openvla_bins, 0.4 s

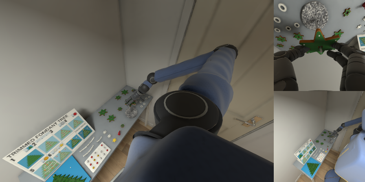R -66 99 913, -49 48 72, -60 42 -69, 59, tips 0 -42 171, 15 44 173, -15 35 171. Base. Head -55 43. Camera 898, 0 -73 -68

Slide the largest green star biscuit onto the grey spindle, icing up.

128 168 165 128 128 128 74 128 128 128 128 127 127 128 128 128 128 128 128 128 128
